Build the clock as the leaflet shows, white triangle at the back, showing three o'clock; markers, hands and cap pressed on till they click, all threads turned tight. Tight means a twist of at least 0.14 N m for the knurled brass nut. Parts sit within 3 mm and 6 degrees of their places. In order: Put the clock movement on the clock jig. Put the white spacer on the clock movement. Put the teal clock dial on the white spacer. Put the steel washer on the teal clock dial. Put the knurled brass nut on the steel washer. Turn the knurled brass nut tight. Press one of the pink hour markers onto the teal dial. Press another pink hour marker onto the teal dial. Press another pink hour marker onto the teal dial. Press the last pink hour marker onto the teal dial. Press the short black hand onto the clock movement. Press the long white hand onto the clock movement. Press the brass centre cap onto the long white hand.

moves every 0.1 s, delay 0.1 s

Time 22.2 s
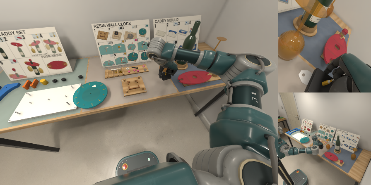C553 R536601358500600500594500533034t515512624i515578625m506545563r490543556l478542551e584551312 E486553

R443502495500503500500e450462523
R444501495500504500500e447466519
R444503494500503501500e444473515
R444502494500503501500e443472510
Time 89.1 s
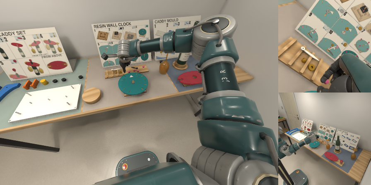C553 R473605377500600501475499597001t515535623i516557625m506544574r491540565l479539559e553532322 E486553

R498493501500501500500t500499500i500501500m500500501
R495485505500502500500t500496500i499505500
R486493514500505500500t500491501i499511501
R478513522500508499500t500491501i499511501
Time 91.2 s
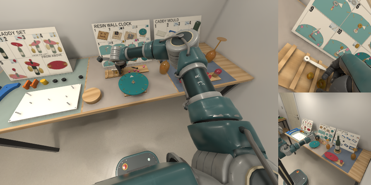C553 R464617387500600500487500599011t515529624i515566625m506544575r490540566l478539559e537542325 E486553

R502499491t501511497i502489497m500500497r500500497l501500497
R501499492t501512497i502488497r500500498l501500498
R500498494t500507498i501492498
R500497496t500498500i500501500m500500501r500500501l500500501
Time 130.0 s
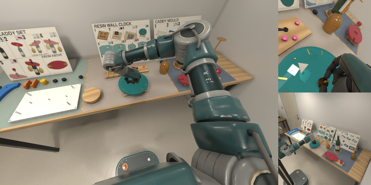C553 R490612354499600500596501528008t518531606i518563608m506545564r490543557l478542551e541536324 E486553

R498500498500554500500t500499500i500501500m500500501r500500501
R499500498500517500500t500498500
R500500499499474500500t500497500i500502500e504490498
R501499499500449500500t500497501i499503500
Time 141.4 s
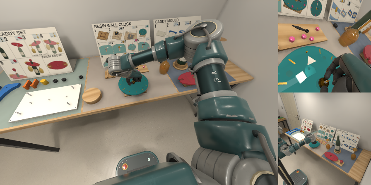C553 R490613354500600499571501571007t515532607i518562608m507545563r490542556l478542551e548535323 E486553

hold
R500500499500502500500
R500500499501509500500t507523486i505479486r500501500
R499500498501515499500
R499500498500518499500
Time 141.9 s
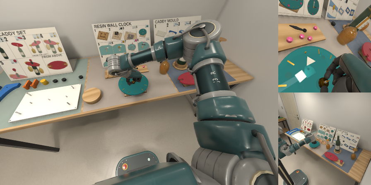C553 R490613354500600500578500563007t515532607i518562608m507545563r490543556l478542551e546536324 E486553

R499500499500519500500
R499500499500519500500
R499500498500519500500e488503501
R499500498500519500500e486498500
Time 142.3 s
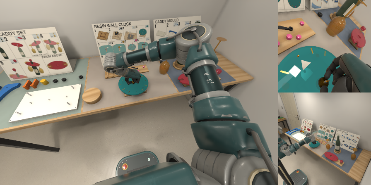C553 R490613354500600499592500540007t515532607i518562608m507545563r490543556l478542551e541538324 E486553

R499500498500517500500e486495499
R499500499500513499500
R500500498500509500500
R500500498501507500500
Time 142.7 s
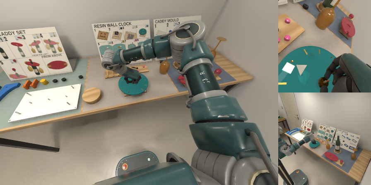C553 R490613354500600499597500523007t516532607i518562608m507545563r490543556l478542551e538536324 E486553

R500500499501506500500
R499500499500507500500
R499500499500508500500
R499500499500512500500e492497499
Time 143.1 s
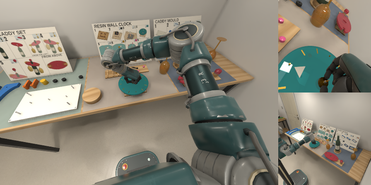C553 R490613354500600500599500512007t516531607i518562608m507545563r490543556l478542551e537537324 E486553

R499500499500514500500e489493498
R499500499500511499500
hold
R500500498500501500500
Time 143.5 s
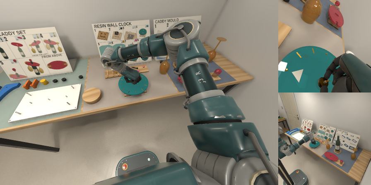C553 R490613354500600499600500498007t515532607i518562608m507545563r490543556l478542551e534535324 E486553

Rt508523486i505479487
hold
Rt506517491i503485492
Rt502505498i501495498
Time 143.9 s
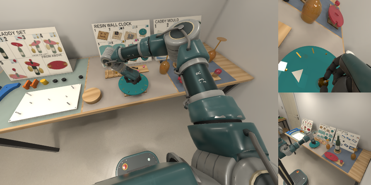C553 R490613353500600499600500499007t516531607i518562608m507545563r490543556l478542551e534535324 E486553

Rt499499500i500501500
Rt499498500
Rt499497500i499503500
Rt499497500i499503500
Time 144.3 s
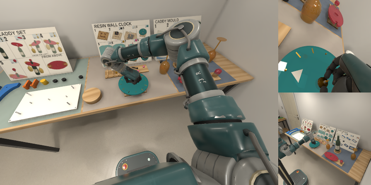C553 R490613353500600499600500499009t515530607i518563608m507545563r490543556l478542551e534535324 E486553

Rt500497500i500504500
Ri500503500m500500501
Rt501500500i500501500m500499505r500500503l500500503
Rt502500500m500498507r500499504l501498505
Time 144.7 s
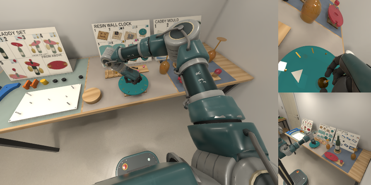C553 R490613353500600499600500498014t515527607i518567608m507545563r490543556l478542551e534535324 E486553

Rm500498508r500498507l501497506
Rm500500506l500499503
Rr500500503l500500502
R499496499t501501500m500501502r500500502l500500502
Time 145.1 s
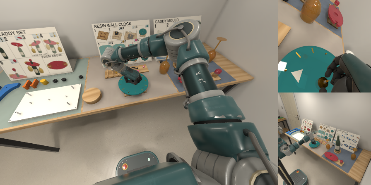C553 R490613353500600499600500498013t517527607i517567608m507543572r490541563l478540557e534535324 E486553

R499484500r500500502
R500474503500499500500
R503475513500494500500r500499501l501500501
R505485525500488500500r500499501
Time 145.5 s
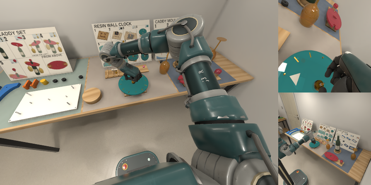C553 R490606355500600499600500500012t518528607i517567608m507544574r490541565l478540559e534533323 E486553

R507497534500483500500l501499501
R508505539500481500500
R509510540501481500500
R509512540501481500500
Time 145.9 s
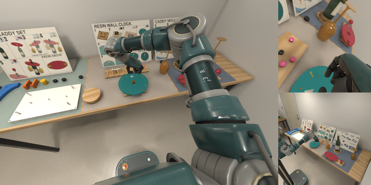C553 R493605370500600499597501524012t518528607i517567608m507544574r490540566l479539560e536532323 E486553

R509513540501481500500
R508514538501481500500
R507514532501484500500
R505512523501488500500
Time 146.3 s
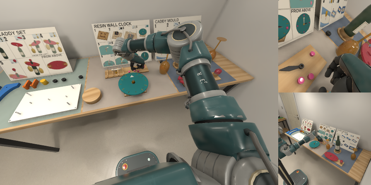C553 R497611386500600499587501548012t518528607i517567608m507544574r490540566l479539560e537536324 E486553

R502512512501493500500
R500511504
R499507500
hold
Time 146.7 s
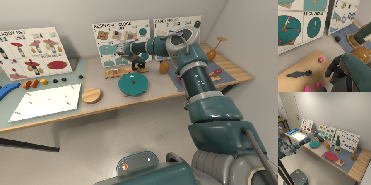C553 R498616391500600499583500556012t518528607i517567608m507544574r490540566l479539560e537540324 E486553

hold
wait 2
R499502498
R499505497
R499509497
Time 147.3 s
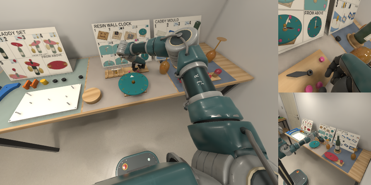C553 R498616391500600500583500556012t518528607i517567608m507544574r490540566l479539560e536541325 E486553

R499510498
R500508499
R500505499
hold
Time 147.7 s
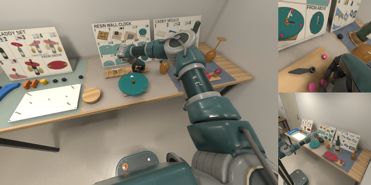C553 R498620391500600500583500556012t518528607i517567608m507544574r490540566l479539560e536543325 E486553

hold
Rt500502500i500497500
Rt500505500i501495500
R499500499i501495500
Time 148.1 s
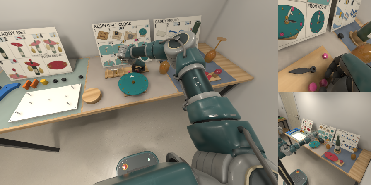C553 R498621391500600500583500556011t518529607i517565608m507544574r490540566l479539560e536543325 E486553

Ri501495500
Ri500495500
Ri500499500
Rt500499498i500498498
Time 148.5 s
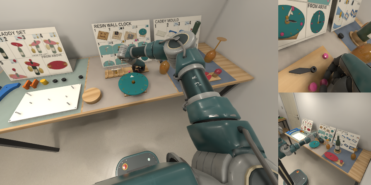C553 R498621391500600500583500556005t518532607i518560609m507544574r490540566l479539560e536543325 E486553

Rt500502498i501496497m500500498r500500498l500500498
Rt500504497i501494497m500500497r500500497
Ri501496498l501500497
Rt501505498i501494498m500500497r500500497l501501497
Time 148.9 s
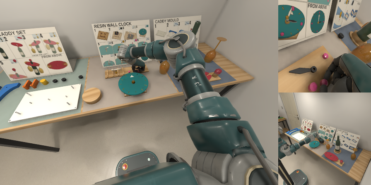C553 R498621391500600500583500556004t518533605i518559607m507544571r490540563l479539558e536543325 E486553

Rm500500497r500500497
Rm500500497l500500497
Ri501493497m500500497r500500497l500500498
hold
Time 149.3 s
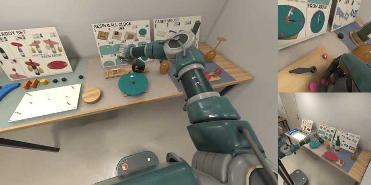C553 R498621391500600500583500556003t518533606i518559608m507544568r491540561l479539555e536543325 E486553

R499497498m500500497r499501497l500501498
R499488498
R497478495m500500497l500501498
R489473484
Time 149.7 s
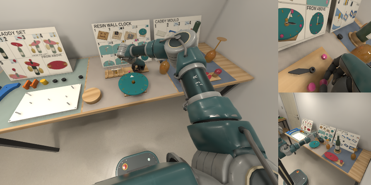C553 R498618390500600500583500556003t518533606i518559608m507544565r490541558l479540552e536542325 E486553

R481475473m500501498r500501499l500501499
R477480469
R478485471e491487497
R482490476t500505498r500502499e491489497
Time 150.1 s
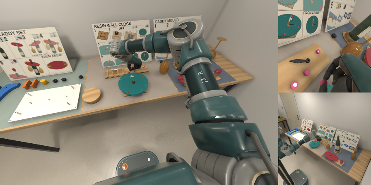C553 R490609380500600500583500556004t518533606i518559608m507545563r490541557l478541551e536535324 E486553

R487494482
R493501490
R497505495
R499505498499500500500
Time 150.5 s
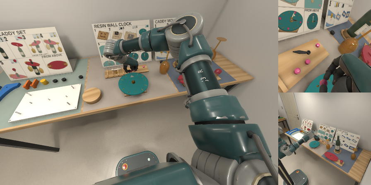C553 R486608375500600500583500556004t518533606i518559608m507545563r490543556l478541551e534532323 E486553

hold
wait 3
R500500499
R500502499500500501500
R499504499499500503500
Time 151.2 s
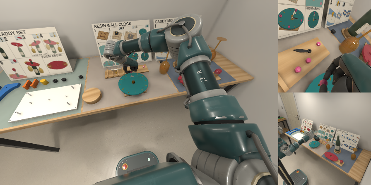C553 R486609374500600499583501556004t518533606i518559608m507545563r490543556l478541551e534532323 E486553

R499505499498500503500
R500506499498500502500
R500506499
R500505499500500501500
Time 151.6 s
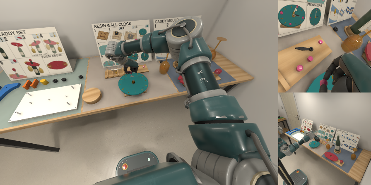C553 R486611374496600497583505556004t518533606i518559608m507545563r490543556l478541551e535534323 E486553

R499504499
hold
hold
hold
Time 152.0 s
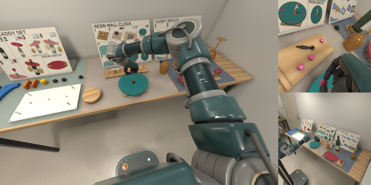C553 R486613374495600497583506556004t517533606i518559608m507545563r490543556l478541551e535535324 E486553

hold
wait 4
R500500497t501506497i502492495
R500500496t501507496i502490494
R500502496t501508496
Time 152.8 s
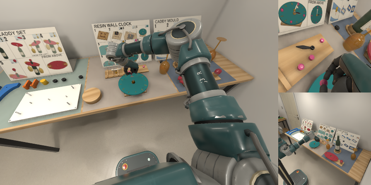C553 R486613374495600497583506556004t518533606i518559608m507545563r490543556l478541551e535535324 E486553

R500505496
R500508496
R500510496
R500510497
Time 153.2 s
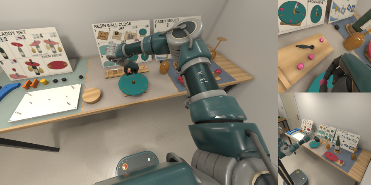C553 R486613374495600497583506555004t518533605i518559608m507545563r490543556l478541551e536535324 E486553

hold
R500504498t500507498
R500500499
R500498499
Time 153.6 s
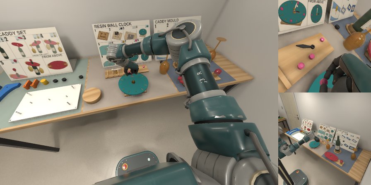C553 R486613374495600497583506556004t518534605i518560607m507545563r490543556l478541551e535535324 E486553

R500497499
R499497499
hold
hold
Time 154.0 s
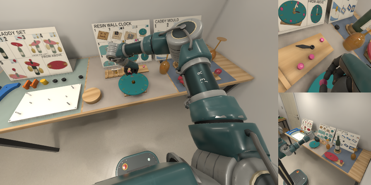C553 R486613374495600496583506555004t518533606i518559608m507545563r490543556l478541551e535535323 E486553

hold
hold
R499498499
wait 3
R499500499t500504498i501495497
R499501498t501500500i500499500
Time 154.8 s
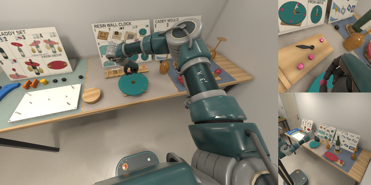C553 R486612374495600496583506556004t518533606i518559608m507545563r490543556l478541551e535535323 E486553

Rt500499500i500501500
R500499499t500498500i500502500
R500499499t500497501i500503500
Rt500496500i500503500
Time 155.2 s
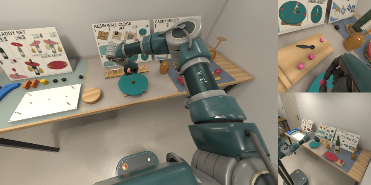C553 R486613374495600497583506556005t518532606i518560608m507545563r490543556l478541551e535535324 E486553

Ri499505500m500499504r500498503l500499501
Rt499498500m500498507r500497504l501498505
Rt499499500m500499508r500499505
Rm499500507r500499503l500499503
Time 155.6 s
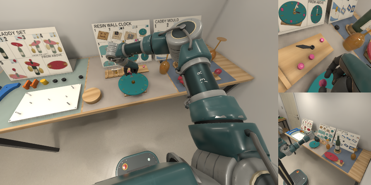C553 R486613374495600497583506556011t518528607i517565608m507543568r490541559l479540554e535535324 E486553

Rm499500505r500500502l500500502
R500500499r500500502l500500502
Rr500500502
Rr500500502l500500502
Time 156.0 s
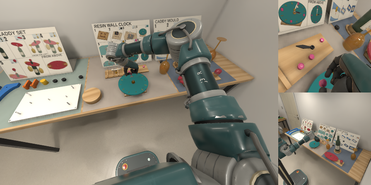C553 R486613374495600497583506556012t517528606i517566608m506543573r490541562l478539557e535535324 E486553

Rr500500502
Rr500500502l500500502
R499495500r500500502l501500501
R498487502500498499500
R496485508501494499500
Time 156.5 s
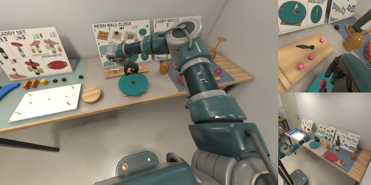C553 R486612374495600496583506556012t517528606i517566608m506543574r490541565l478539559e535535323 E486553

R493493516502488499500
R491503522502484498500
R491508524502483498500e496516503
R492509522502485498500e497520504
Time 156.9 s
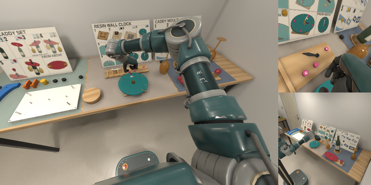C553 R483609380498600498574503567012t517528606i517566608m506543574r490541566l479539559e534534323 E486553

R493510518502487499500
R494510512501491499500
R497510505501495499500
R499508500
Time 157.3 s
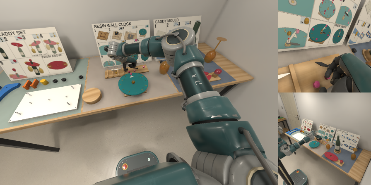C553 R481614389500600499560501580012t517528606i517566608m506543574r490541566l479539559e532540324 E486553

hold
hold
hold
R500503499
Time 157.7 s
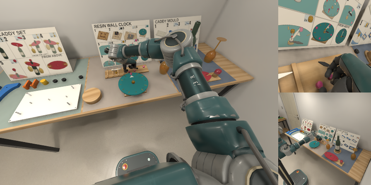C553 R481616389501600500559500581012t517528606i517566608m506543574r490541566l479539559e532542325 E486553

R500507499
R500510499
R500510499
R500508499
